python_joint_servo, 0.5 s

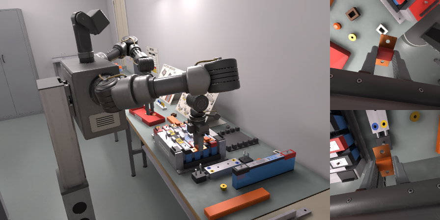R joints 105 45 -116 131 -71 -2 0, 402 -289 163, 0 0 -100, -10 -99 0, 30. L joints 105 32 -116 132 -68 -2 -56, 399 217 166, 0 -1 -100, -89 -45 0, 30. Torso joints 839. Base. Camera -150 -1124 726, 41 84 -36, 88 -46 -8
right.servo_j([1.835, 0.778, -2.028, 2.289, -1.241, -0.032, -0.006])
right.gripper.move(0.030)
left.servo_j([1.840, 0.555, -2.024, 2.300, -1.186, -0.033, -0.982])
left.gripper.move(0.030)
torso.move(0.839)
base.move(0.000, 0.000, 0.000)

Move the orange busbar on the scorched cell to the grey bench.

right.servo_j([1.600, 1.043, -2.139, 2.128, -1.092, -0.263, -0.453])
right.gripper.move(0.015)
left.servo_j([1.607, 0.726, -2.143, 2.181, -1.092, -0.281, -1.859])
left.gripper.move(0.015)
torso.move(0.838)
